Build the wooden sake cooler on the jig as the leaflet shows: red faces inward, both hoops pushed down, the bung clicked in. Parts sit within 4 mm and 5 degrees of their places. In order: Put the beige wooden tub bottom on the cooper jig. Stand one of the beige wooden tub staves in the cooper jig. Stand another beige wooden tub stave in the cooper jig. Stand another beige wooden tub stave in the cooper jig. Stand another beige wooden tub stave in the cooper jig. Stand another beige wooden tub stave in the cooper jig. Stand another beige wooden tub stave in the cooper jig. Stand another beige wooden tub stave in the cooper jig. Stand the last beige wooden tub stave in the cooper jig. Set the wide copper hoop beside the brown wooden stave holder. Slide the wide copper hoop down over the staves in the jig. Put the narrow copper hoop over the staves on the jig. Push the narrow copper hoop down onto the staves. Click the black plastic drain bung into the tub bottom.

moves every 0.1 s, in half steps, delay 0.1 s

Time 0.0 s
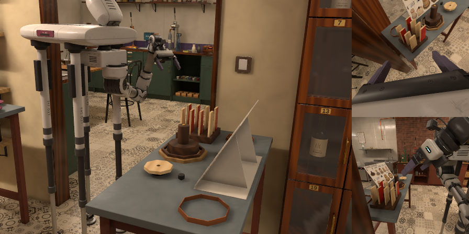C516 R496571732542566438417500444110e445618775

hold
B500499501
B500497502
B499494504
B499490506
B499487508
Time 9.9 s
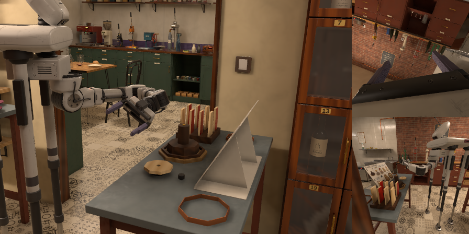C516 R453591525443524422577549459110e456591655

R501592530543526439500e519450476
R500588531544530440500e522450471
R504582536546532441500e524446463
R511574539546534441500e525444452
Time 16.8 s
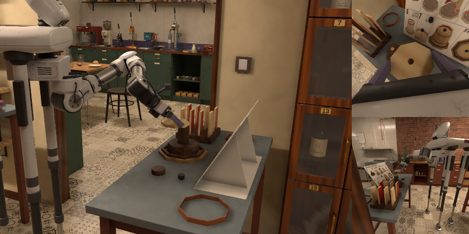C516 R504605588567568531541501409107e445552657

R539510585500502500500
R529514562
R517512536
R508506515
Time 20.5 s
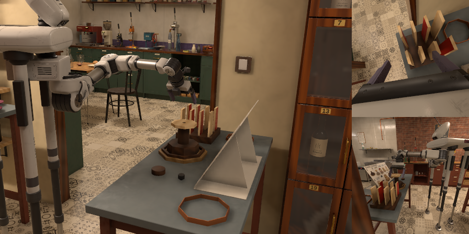C516 R514602663525581552590501456110e420558676

R501508512497492501500
hold
hold
hold
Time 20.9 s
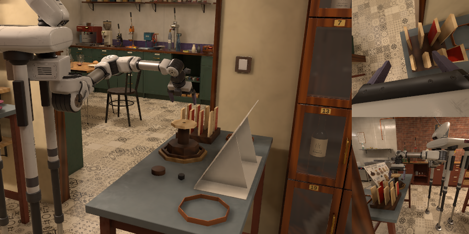C516 R513604667520583553593501463110e420559676

R501504498500500500460
R501508498500500500460
R500510500502500501460
R500510500
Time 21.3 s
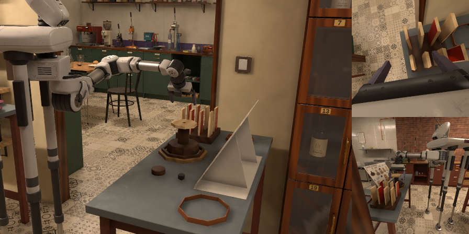C516 R514605667520583553593501463103e420559676

R500512500500500500460
R500512500500500500460
R500510500500500500460
R501510498501500498469
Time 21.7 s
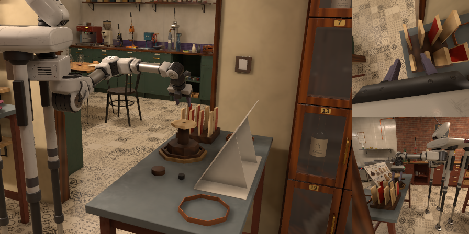C516 R513607667520582553593501463045e421560676

R500514500
R500516500
R500518500
R498518499
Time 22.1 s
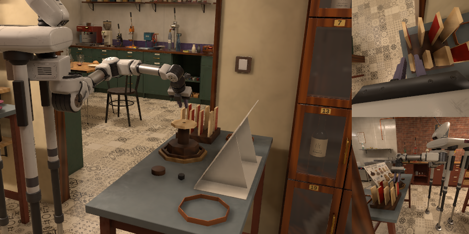C516 R514611667521582554593501463022e421562677

R498512499
R500504500
hold
hold
R500500500500500500478
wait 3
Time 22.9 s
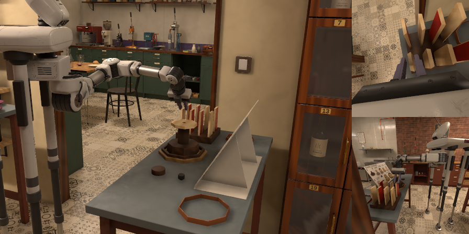C516 R513613667521582554593501463022e421563677

hold
hold
hold
hold
R500488500
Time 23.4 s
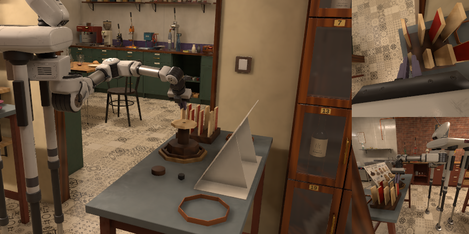C516 R513613667521582554593501463009e421563677

R500468500
R500452500
R500446500
R497442496500506500500
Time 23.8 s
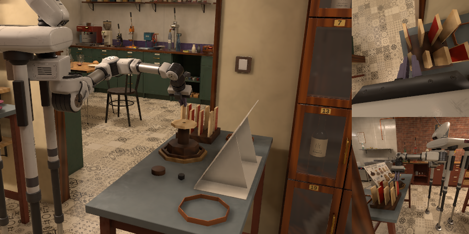C516 R513607667521582554593501463009e421560676

R490440488500516500500
R479440476498524499500
R465442459499532497500
R453448447499536497500
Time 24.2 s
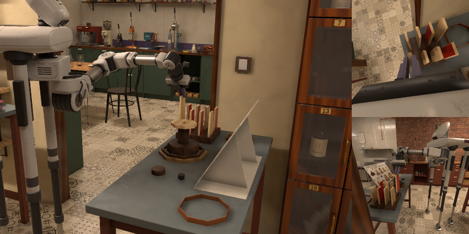C516 R511594664526582551589500454009e416554676

R449458438498536499500
R450466431498536499500
R452474428496536498500
R453478426496536498500
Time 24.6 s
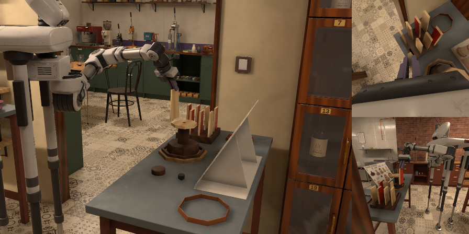C516 R500583649542582539570498429009e402553679

R457482426497536501500
R461486424497536501500
R466490422496536500500
R470492422496536500500
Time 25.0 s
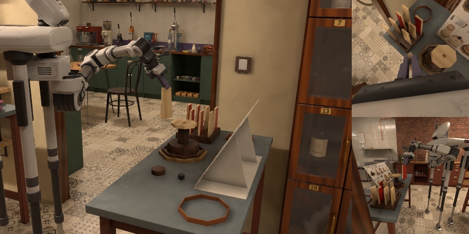C516 R491580635550582527552496415009e399554680

R475496422496538500500
R480500420496538498500
R487502419496536498500
R494508420497536501500
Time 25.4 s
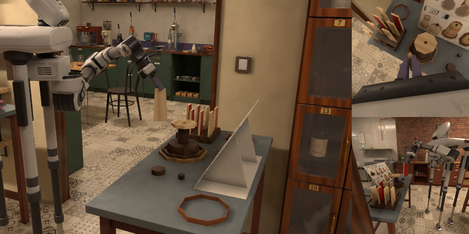C516 R486578618556582510526494404009e401558681

R504514419497538501500
R515524422497536501500
R527532426497534501500
R542544436496534500500
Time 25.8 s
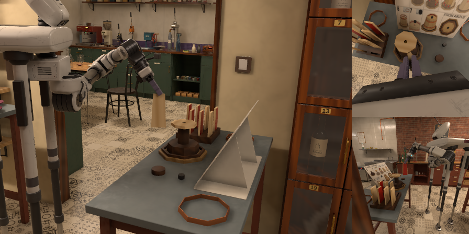C516 R486582601556582493500492400009e411560680

R556554448496532500500
R564562463498528499500
R570568478498524499500e548560489
R560560493498520499500
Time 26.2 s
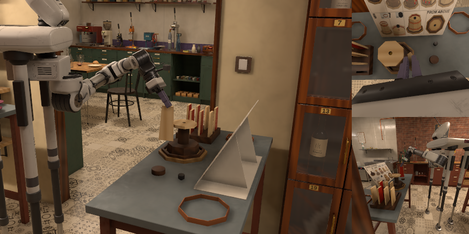C516 R498593589553582478476490403009e423569678

R543544504498518499500
R523526507500512500500
hold
hold
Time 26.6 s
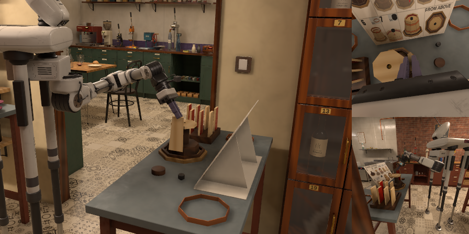C516 R507603589549582471463489408009e428579677

hold
hold
R502502505
R503504511498500499500
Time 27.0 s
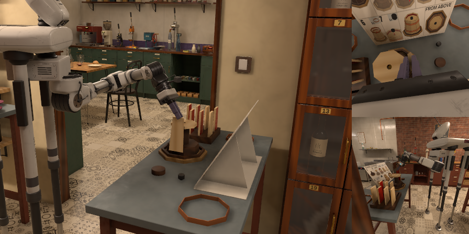C516 R507603589549582471463489408009e428579677

R503508511
R502512510501500498500
R503514508
R502514505500500500500
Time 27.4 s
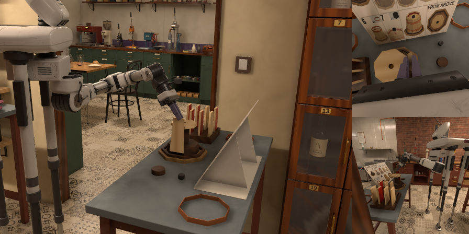C516 R508605591550582471463489408009e426581678

R501516503499500502500
R501516503
R501514503
R501512503497500501500
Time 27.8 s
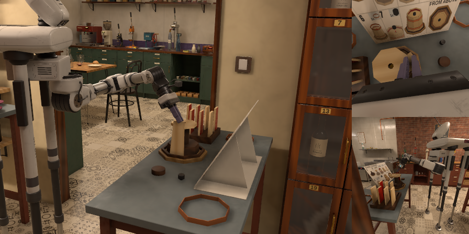C516 R508608592549582470463489408009e425583678

R500510500
R500508500
R500504500
hold
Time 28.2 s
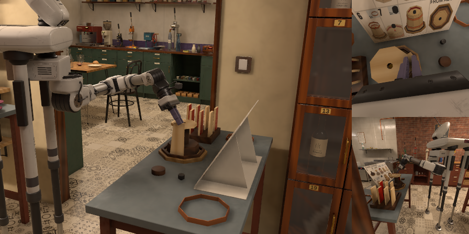C516 R508610592549582469463487408009e425584679

hold
R500500500500500500513
hold
hold
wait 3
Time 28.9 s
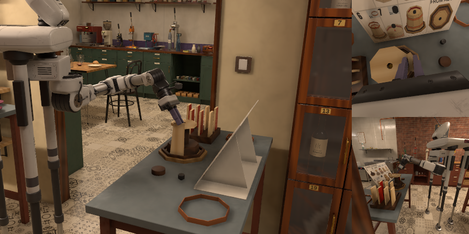C516 R508610592549582469463487408022e425585679

R500492500
R500474500500498500500
R502466501501492498500
R504472505500484496500
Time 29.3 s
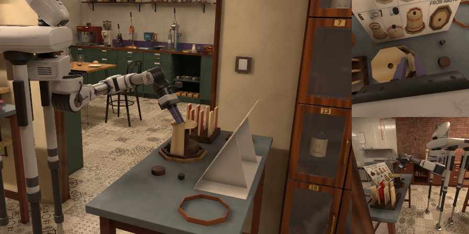C516 R508608592549582470464487408022e425583679

R510476512500474496500
R517470524501466494500
R524468532501464494500
R529470540503462495500
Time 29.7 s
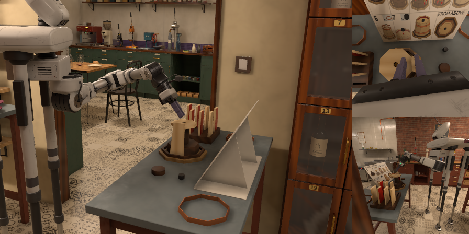C516 R511601596558580482484489402022e426575678

R534476547504462493500
R537482550504462493500
R538488553504462493500
R538492553505462494500
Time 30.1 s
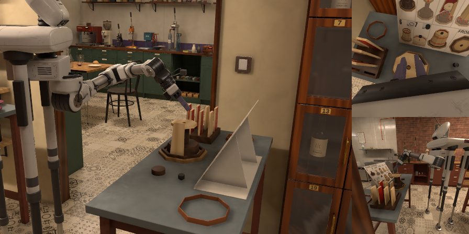C516 R519596606564577501512492401022e427568676

R537496555505462496500
R538500558505462496500
R540502559505462494500
R540506559507464495500
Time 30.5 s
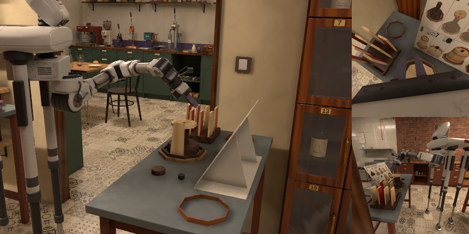C516 R526595617564575520536494407022e430565673

R539510560506464496500
R539510560506462496500
R539514560507462495500
R540518561506462496500
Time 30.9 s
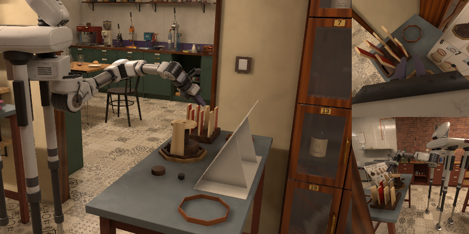C516 R534597630557571540560497420022e436563669

R540520563506462496500
R540522563508462497500
R537526559507464499500
R532528552507464499500
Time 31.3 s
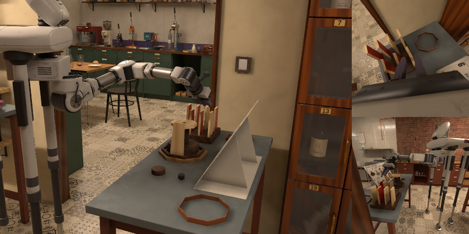C516 R543601644545567559580499441022e444564663

R522522540507468499500
R511514522504476500500
R504508509503486499500
hold
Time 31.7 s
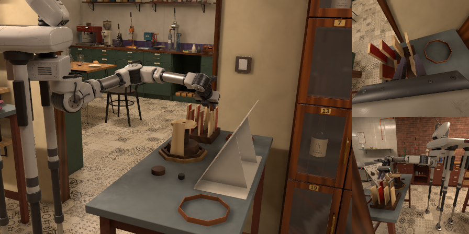C516 R548606653529564571593501462022e453567656

hold
hold
R500510500
R500518500
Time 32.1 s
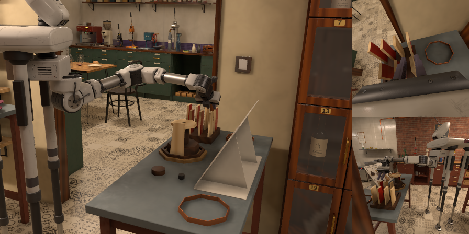C516 R548606653528564572593501463022e453567656

R500520500
R500518500
R500516500
R500514500
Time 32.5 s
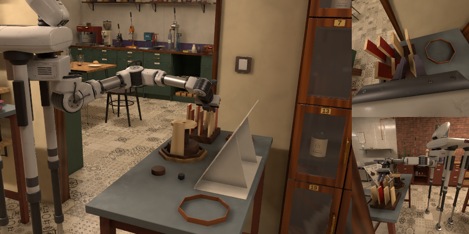C516 R548611653528564572593501463022e453569656

R500510500
hold
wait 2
R500500500499500502478
hold
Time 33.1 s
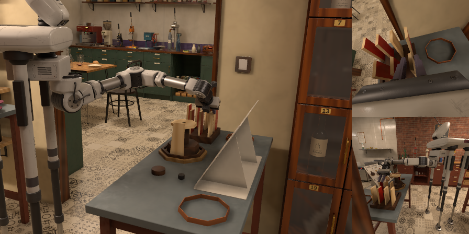C516 R548612653528564572593501463022e453570656

hold
hold
hold
hold
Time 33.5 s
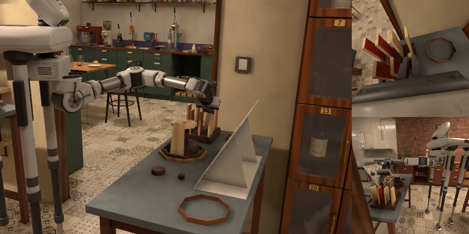C516 R548612653528564571593501463009e453570656

R500488500
R500466500
R500450500
R498444499
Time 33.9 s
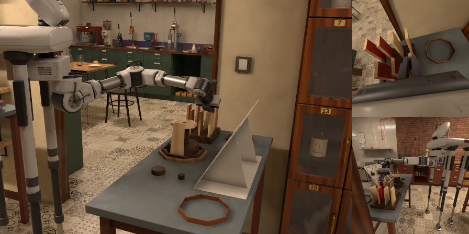C516 R548608653528564571593501463009e453567656

R497444492501504498500
R494444481501512498500
R490450459499520497500
R486456432497524496500
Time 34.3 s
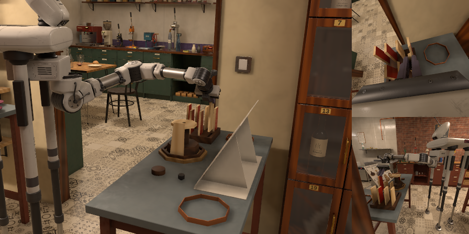C516 R548597651531564570591501459009e451562656

R483466410497526496500
R485476398499530497500
R486484392497532496500
R485494389497532496500
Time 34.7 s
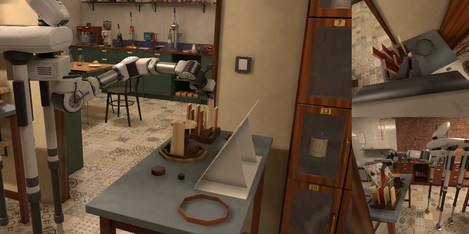C516 R544589633546564562581498442009e449558656

R481502389496532498500
R475510391496532498500
R464522399495530497500
R453532408495528497500
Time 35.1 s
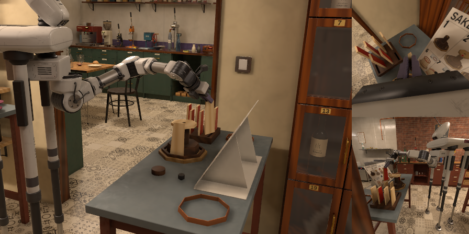C516 R540589609561564547565494424009e451557654

R442538425496528498500
R434544446496526498500
R438544468496520498500
R452536489497516501500
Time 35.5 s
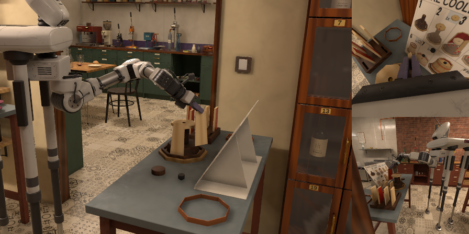C516 R526599591571563530546490412009e449562658

R470522498499512502500
hold
R497502501
hold
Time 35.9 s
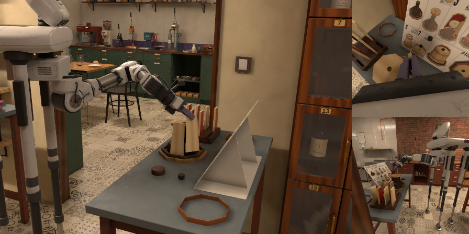C516 R521602591573564524539490409009e447564661

hold
hold
R499504506
R496508512
R496510512502500501500
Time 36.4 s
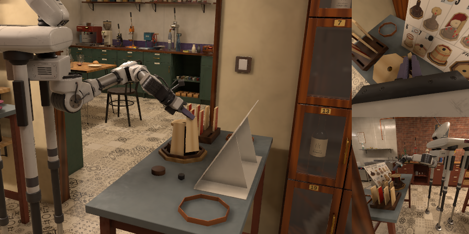C516 R521603592573564525540490409009e446564662

R498512508
R497514505
R497514505
R498516504
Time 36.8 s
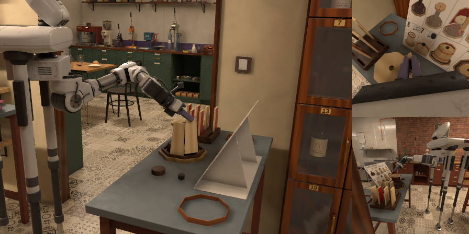C516 R520606594573564525540491409009e445566663

R499516502497500501500
R499514502
R499512502
R499510502
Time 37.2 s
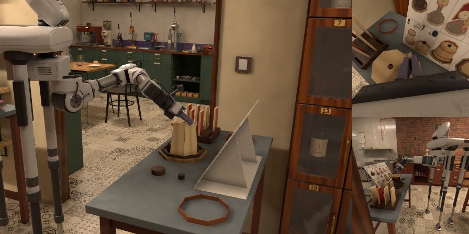C516 R520609594572565524540490409009e445568664

R499508502
hold
R500502500
R500502500500500500500
hold
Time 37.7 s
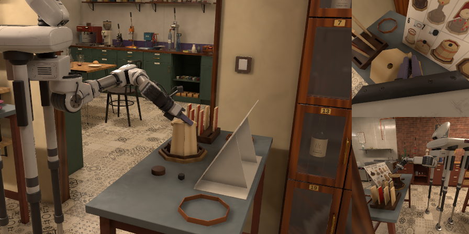C516 R519610594573564524540489409009e444568664

R500502500500500500513
hold
hold
hold
hold
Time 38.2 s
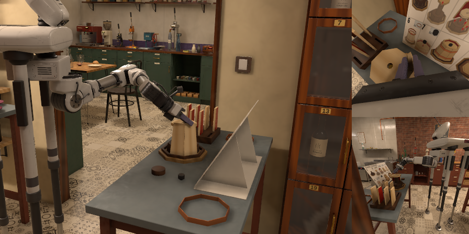C516 R519611594573564524540489409021e444568664

hold
R500496500
R500482500
R501468503500498500500
R502460510499492502500
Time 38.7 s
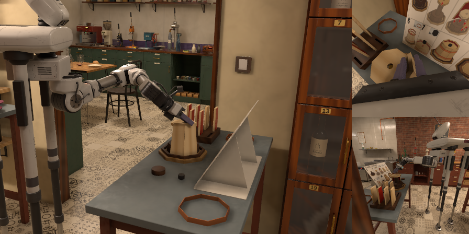C516 R519608594573564524540489409022e444567664

R506458523499484506500
R514462548500478509500
R518466570500474509500
R524476589497472510500
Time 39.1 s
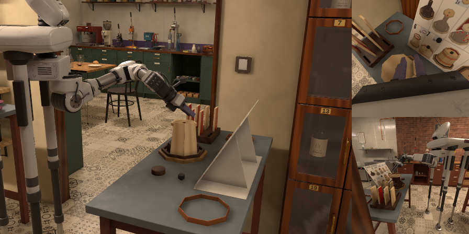C516 R521601600567567531549491414022e444563663

R527488597496470512500
R528498600496470512500
R528504600497470510500
R528510600497470510500
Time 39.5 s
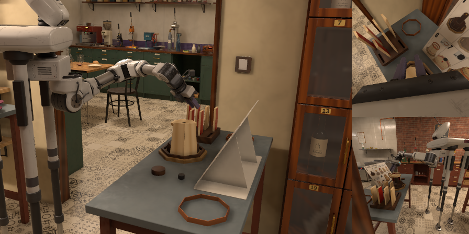C516 R526597620553573543568494427022e440562666

R528516598497470510500
R528520595495470509500
R526524594494472508500
R524526589494474508500
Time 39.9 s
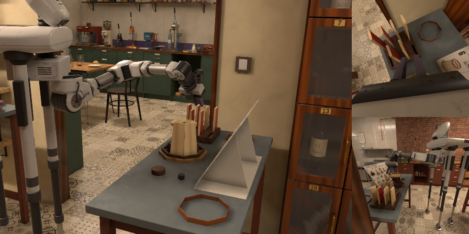C516 R533601643535579551584498446022e440565667

R522526576496474507500
R513522549497480505500
R506516523496486503500
R502508510499492502500
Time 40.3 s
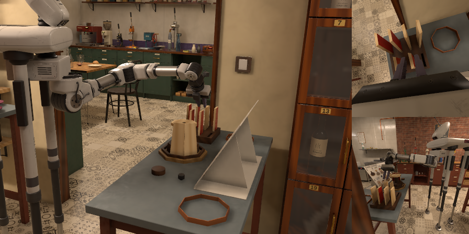C516 R537606657523582553592501460022e442567666

hold
R501498498500500500500
hold
R500500500
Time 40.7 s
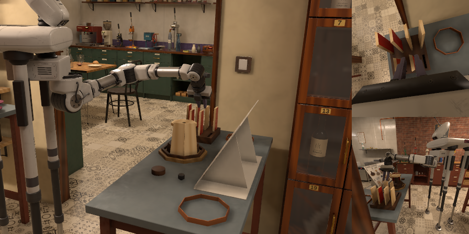C516 R537607658520582553593501463022e443567665

R500510500
R501518498500502500500
R501520498
R500518500
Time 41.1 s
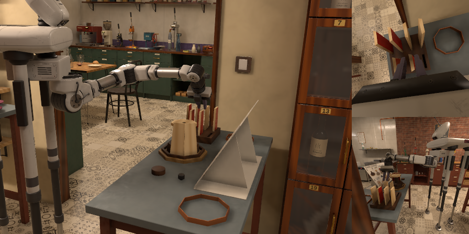C516 R537609658520582553593501463022e443568665

R498516499
R498514499
R500508500
hold
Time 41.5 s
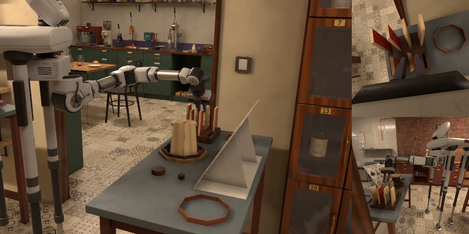C516 R537612658520582553593501463022e443570666

hold
R500500500
R500500500500500500478
hold
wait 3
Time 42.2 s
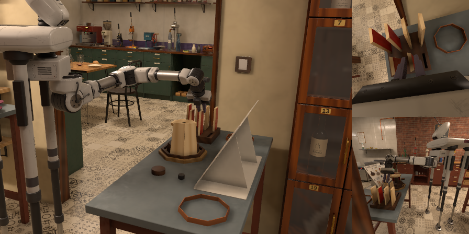C516 R537612658520582553593501463012e443570666

hold
R500496500
R500478500
R500458500
